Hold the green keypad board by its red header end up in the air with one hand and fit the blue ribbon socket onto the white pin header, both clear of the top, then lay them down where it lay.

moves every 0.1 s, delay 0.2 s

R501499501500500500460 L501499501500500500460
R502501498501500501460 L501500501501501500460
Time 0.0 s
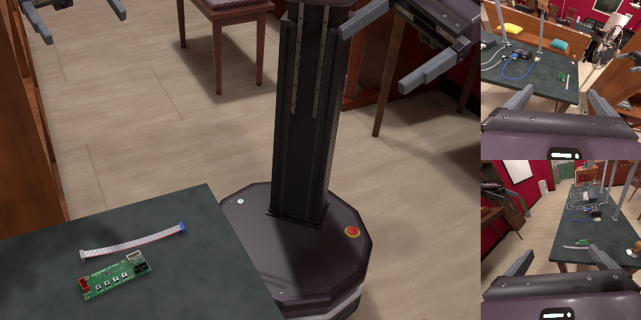C539 R444580429555542428419507442110e422579547 L543574390417543463452482586110e652577458

R503505494502500502460 L501502501504502500460
R505512486504500504500 L501504501508505499500
R509519478507500506500 L502506502513508499460
R509520477508500506500e479463481 L502506501514508498460
R506517482506501505500e486477479 L502506501512507498460
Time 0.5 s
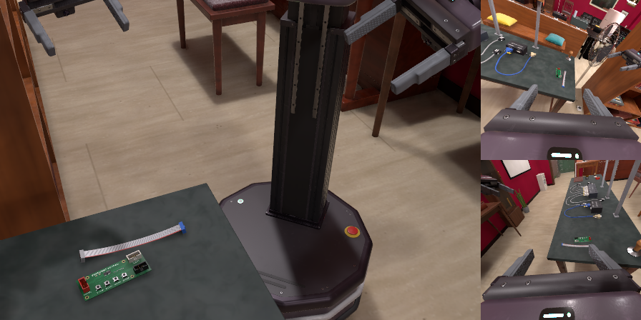C539 R447586422553550431419507442110e415570542 L543575390416547475459472587077e654571453

R504514485505501504500e493497478 L502504503510506498471
R504513487505501504460e497513472 L502503504510505498500
R505513487505501505460e500521468 L501504503510505499500
R508518480507500506464e503526456 L502506502513507498500
R512526470510500508500e505522441 L504508502518510495500
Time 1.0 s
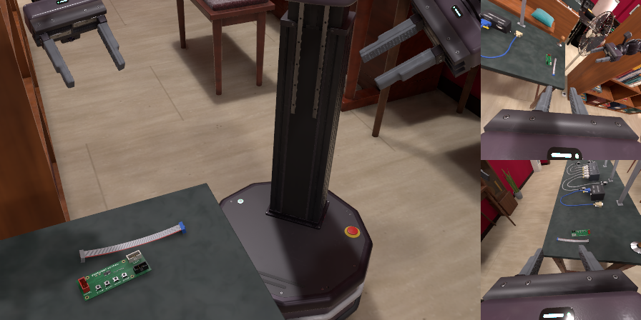C539 R449594413547562437417506444055e411569529 L544578391416554496467455583034e655557447

R514531463512500510500e507510434 L505510501522512493500
R514532463513500510500e508496435 L506510502523513492500e470430469
R513531464513500510500e510486438 L506509504523513490500e462453465
R512531465512501511500e514481439 L506509504523513489500
R512531464512501511500e522479438 L505507504520512490500
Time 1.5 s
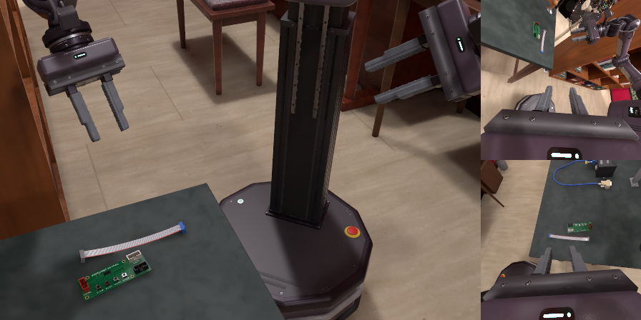C539 R456612393535582454417505445034e415572495 L546584391428558537475428565034e643522432

R512532463513501511500e533480436 L504506504517510491500
R512530466512501510500e540480439 L504504503512508493500
R510525471510501509500e543483449 L503502502507505495500
R507517479507501507500 L502500503504503497500
R506510488504501504500
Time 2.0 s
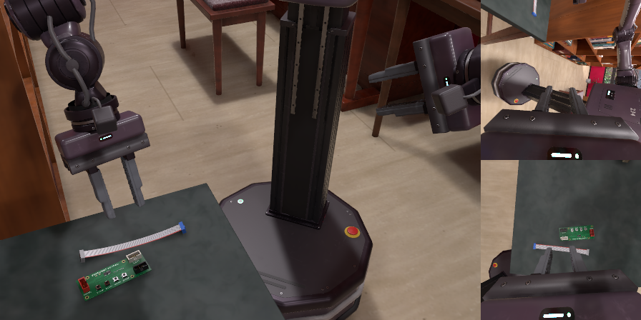C539 R462629373517595475416501446034e433561462 L548587392446554564472416547034e625514419

R503506495
R501502499500500500500
hold
hold
hold
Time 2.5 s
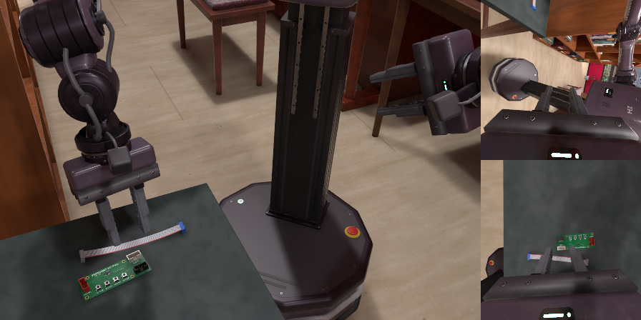C539 R464632369513597479415500447034e440559456 L549587392447553566472416546034e624514419

hold
hold
R499499504
L500498503
hold
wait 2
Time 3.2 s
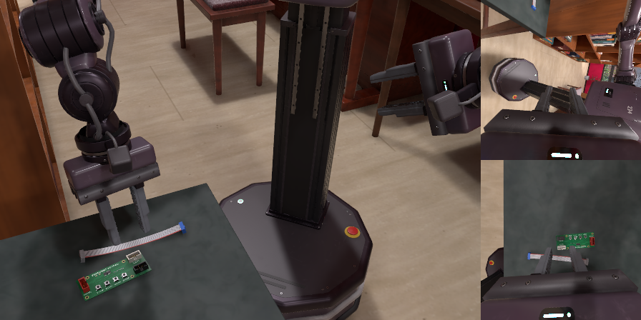C539 R463632369513597479415500447034e440559456 L549587392447553566472416546034e624514419

R500504501
R500511501
R500517501
R500520501
R500519501
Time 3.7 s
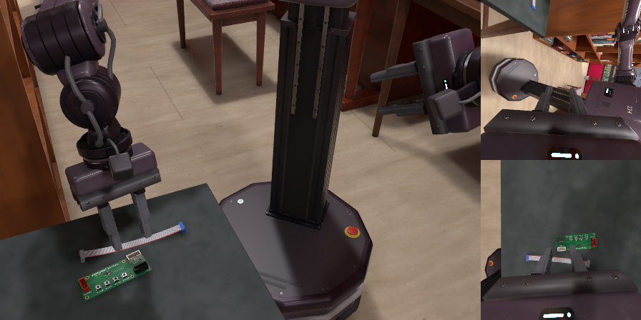C539 R464637369513597479415500447034e441561456 L549587392447553566472416546034e624514419

R500514501
R500509502
hold
R499500502
hold
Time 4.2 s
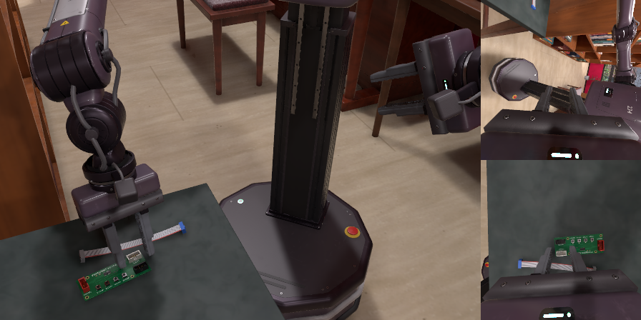C539 R464644369514597479415500447034e443564456 L549587392447553566472416546034e624514419

R500500502500499500466
hold
hold
hold
hold
hold
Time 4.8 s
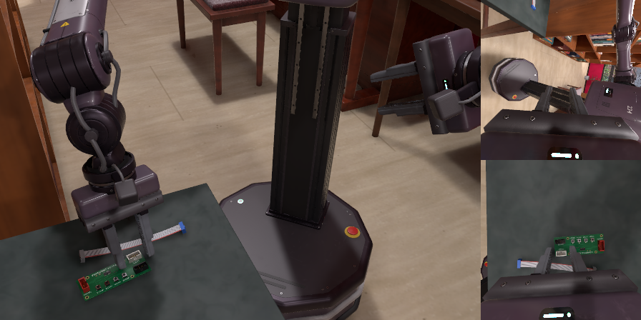C539 R464644369514597479416500446033e443564456 L549587392447553566472416546034e624514419

hold
hold
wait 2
R500492502
R501485502
R503476504499498500500
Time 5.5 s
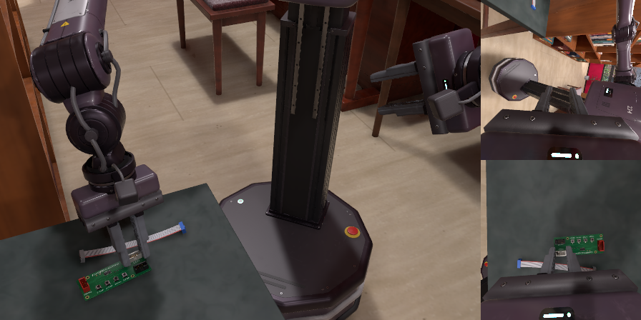C539 R464643369514597479416500446020e442564456 L549587392447553566472416546034e624514419

R508470508499494500500
R518468514497487500500
R528469519495480500500e486490508
R536475525494474501500e486489509
R541480528493471501500e487488509
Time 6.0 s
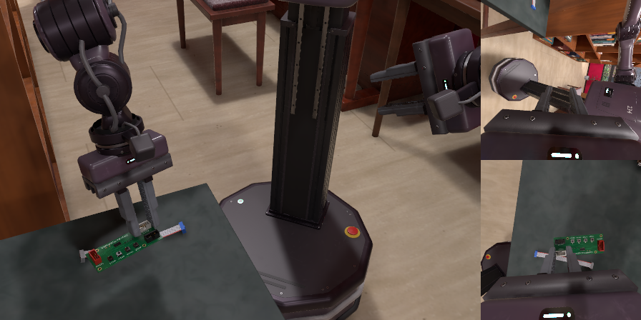C539 R472628374517596477428496431020e436559459 L549587392447553566472416546034e624514419

R544483530492469500500e488489509
R545482530490468500500e490491508
R545482531489468501500
R545481531489469501500
R545482530488470501500
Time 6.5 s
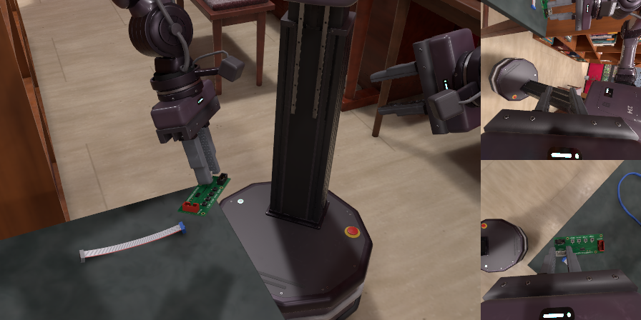C539 R496617389529592474479479404020e429553464 L549587392447553566472416546034e624513419

R544482529487470502500
R543482529486471502500
R544481529486471501500
R539483526487475501500
R532486522489479502500
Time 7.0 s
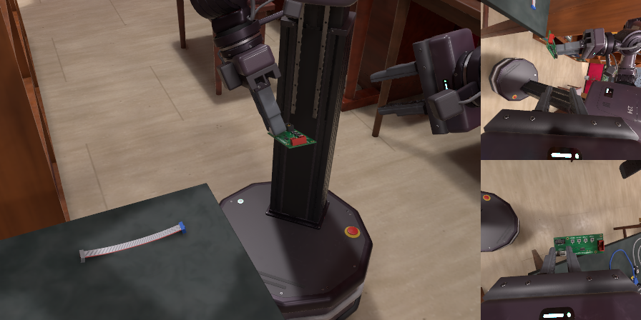C539 R521607405542586471533456417020e430551464 L549587392447553566472416546034e624513419

R522491516492485501500
R513494510495491500500
R505497505
hold
R499499502
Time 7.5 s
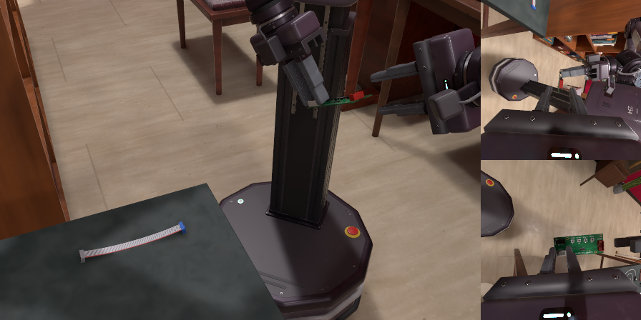C539 R533603412547583471553447434020e432550461 L549587392447553566472416546034e624513419

hold
L499500502
R500499501499500500500 L497502504
L494504507
L490508512499500500500
L486511516
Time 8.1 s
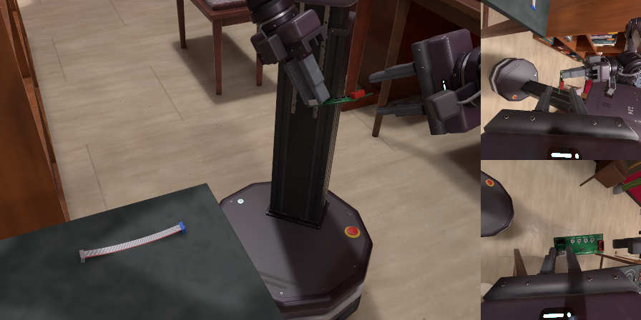C539 R533603412547583471553447434020e432550461 L548588393447553566472416546034e624514418

L484513519
L485514519499500500500
L487513518
L489510515
L492507510
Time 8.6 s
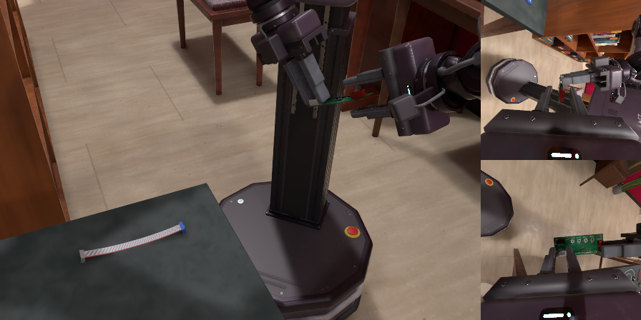C539 R533603412547583471553447434020e432550461 L541595402447554565472416547034e626519417

L495504507
hold
hold
L500499501500500500466
hold
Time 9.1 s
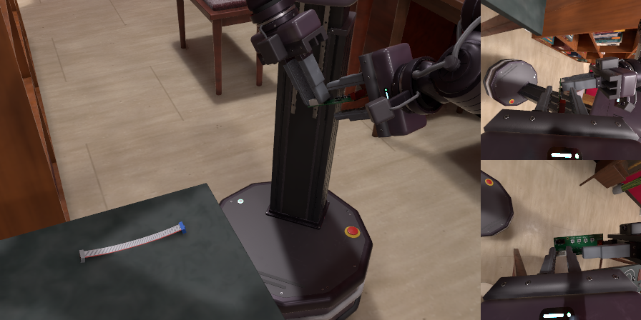C539 R533603412547583471553447434020e432550461 L538598405447554565472416547034e626520417

hold
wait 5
R499499501500500500510
hold
hold
L499499502
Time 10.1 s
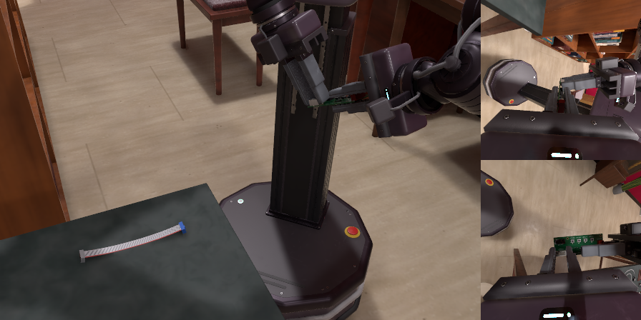C539 R533603412547583471553447434020e432550461 L538598405447554565472416547011e626520417

hold
hold
R498498504
R496495508
R490493510
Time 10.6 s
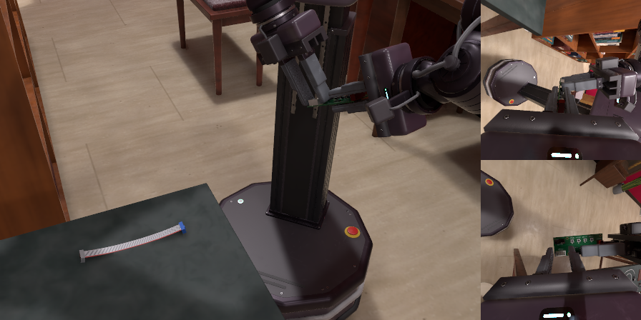C539 R532603413547583471553447434030e432549461 L538598405447554565472416547011e626520417

R483494512501501502500
R476499507503503504500
R471507498505505506500
R467517488507506509500
R465525480508507511500e507486493 Le498502498
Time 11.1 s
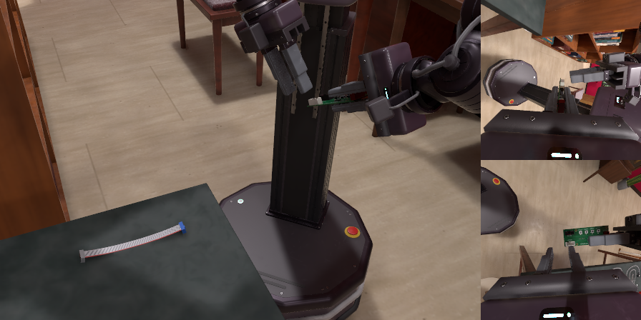C539 R522602415541587472553453430030e427547466 L538598406447554565472416547011e626520417

R463529475509508512500e512478489
R462530473508509512500e516475487
R461529473507509513500e521480484
R461528473506509513500e525485482
R462528474506509513500e528491481
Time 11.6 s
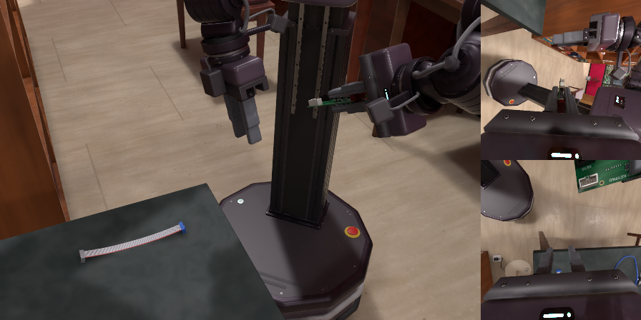C539 R501618401517597483549477416030e434537460 L538598405447554565472416547011e626520417

R463528474506509513500e532495480
R466526477505509512500e535498480
R470521479503507511500e531507483
R477515485502505508500e524512487
R486510492501504505500
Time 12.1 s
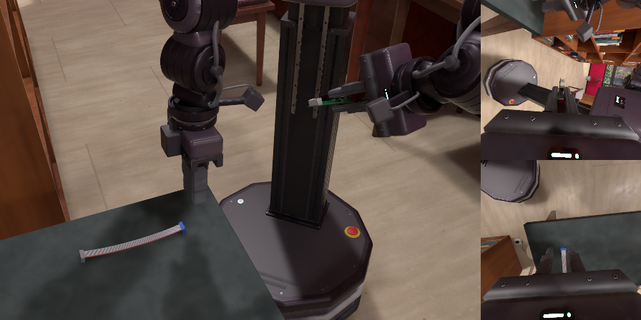C539 R482633387492599493537497407030e450535450 L538598405447554565472416547011e626520417

R493505497501502503500
R497502500
hold
hold
hold
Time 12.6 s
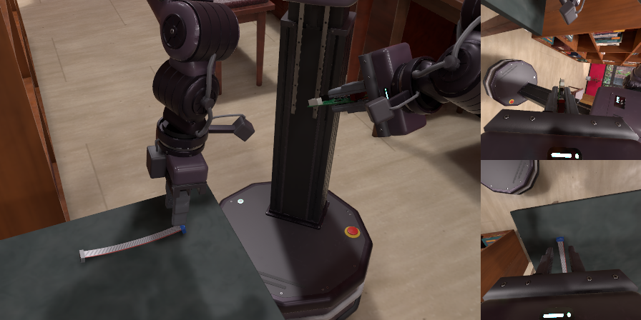C539 R478636384487599496534501406030e455537447 L538598405447554565472416547011e626520417

hold
R499499502
hold
R499500502
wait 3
R500502502
R500506502499499500500
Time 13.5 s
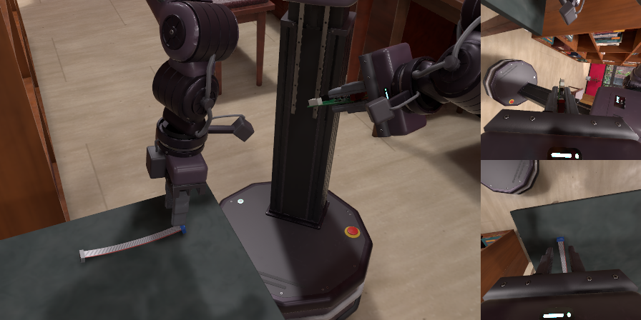C539 R477636384487599496534500406030e455537447 L538598405447554565472416547011e626520417

R500509501
R500511501500499499500
R500511502500498499500
R499509502
R499505501
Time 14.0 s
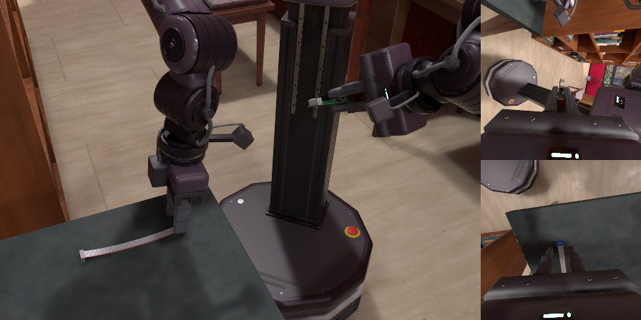C539 R478642384487599495536500407030e455540447 L538598405447554565472416547011e626520417

R500502501
hold
hold
R499499502500500500470
hold
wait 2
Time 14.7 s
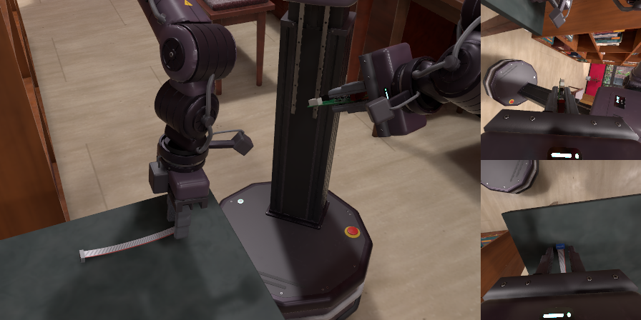C539 R478643384487599495536500407030e455541447 L538598405447554565472416547011e626520417

hold
hold
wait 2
R500494501
R500487501
R500476502
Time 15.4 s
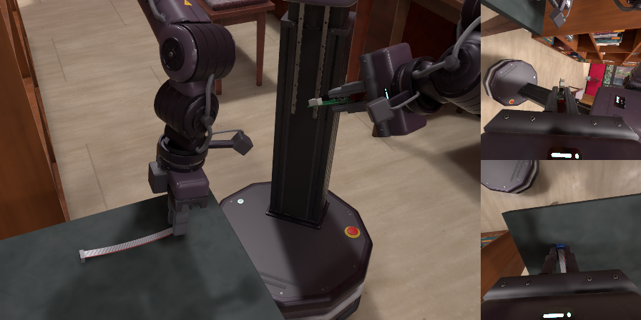C539 R478643384487599495536500407016e455541447 L538598405447554565472416547011e626520417

R500467503499500500500
R503460505498500500500
R509459508497499500500e497469508
R517462514494497499500e493469511
R524468520491496499500e486477514
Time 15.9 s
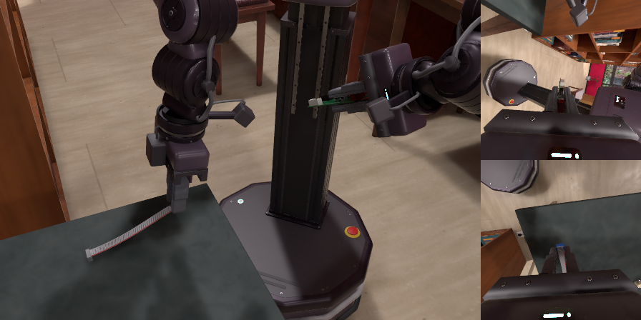C539 R479627385487599492537497407016e452528450 L538598405447554565472416547011e626520417

R530474523488496498500e485483514
R534478525486496498500
R536478527485495498500
R537477527485495498500
R537477527485495499500
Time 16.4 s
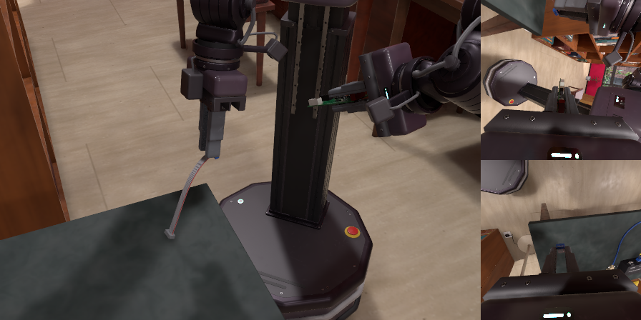C539 R495611396491595470543477413016e445517458 L538598406447554565472416547011e626520417

R536478527486495499500
R536479526486495499500
R535480524486496499500e529479498
R531486519489496500500e536475500
R526493512493497500500e532484498
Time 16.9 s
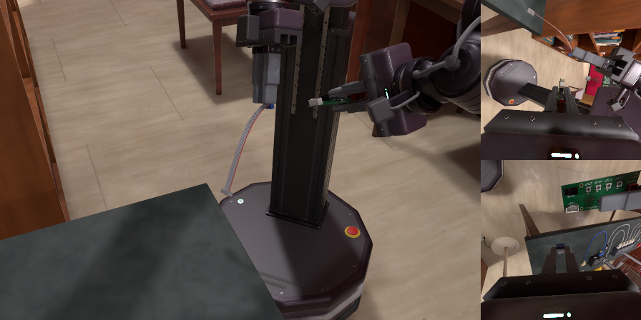C539 R516599410497583444550453428016e454508458 L538598405447554565472416547011e626521417

R520500505496499499500
R513504500498500499500
R507504498499500500500
R504502499
L500499502
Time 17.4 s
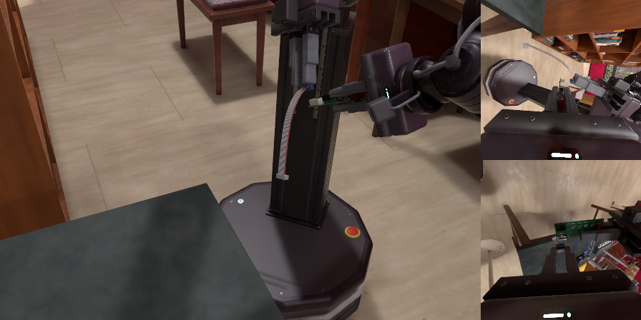C539 R528597414499577436552445434016e467504456 L538598405447554565472416547011e626520416

hold
hold
hold
hold
hold
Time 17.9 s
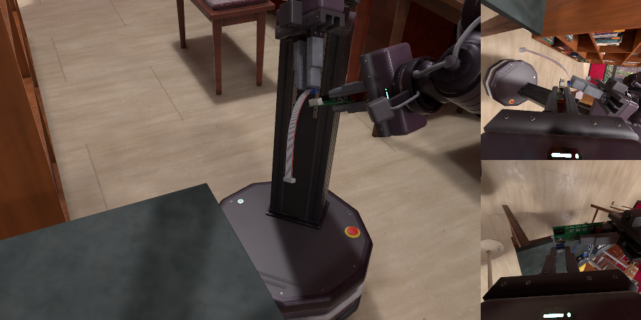C539 R528598413499576435552445435016e468505456 L538598405447554565472416547011e626520416

hold
hold
hold
hold
hold
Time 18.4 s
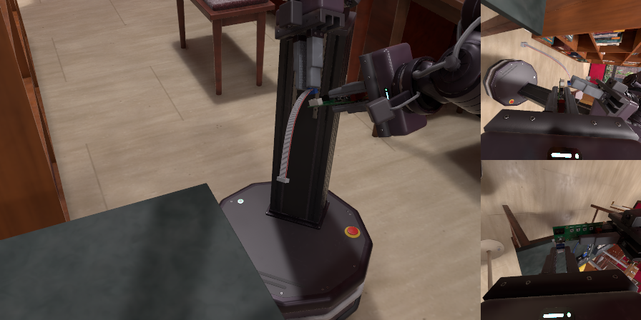C539 R528598413499576436552445435016e468505456 L538598405447554565472416547011e626520416

hold
hold
hold
hold
hold
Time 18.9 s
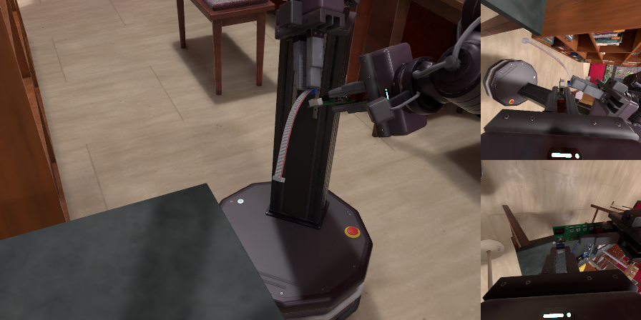C539 R528598413499576436552445435016e468505456 L538598405447554565472416547011e626520416

hold
hold
hold
hold
R500500501500499500500
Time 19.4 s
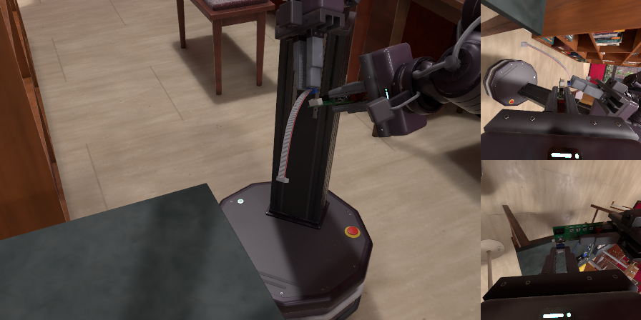C539 R528598413499576436552445435016e468505456 L538598405447554565472416547011e626520416

R501501500
R501502500501499500500
R501502500
R500501499501499500500
R500501500
